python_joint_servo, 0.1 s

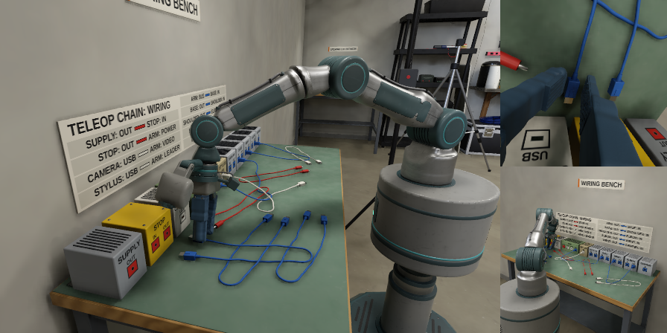R joints -49 62 52 15 58 29, 497 623 845, -7 25 -97, -23 94 26, 23. Torso joints 117. Base. Camera 93 1097 1239, 46 -82 -34, -87 -49 0
arm.servo_j([-0.858, 1.074, 0.908, 0.256, 1.017, 0.501])
arm.gripper.move(0.023)
torso.move(0.117)
base.move(0.000, 0.000, 0.000)

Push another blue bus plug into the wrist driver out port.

arm.servo_j([-0.856, 1.083, 0.913, 0.265, 1.002, 0.493])
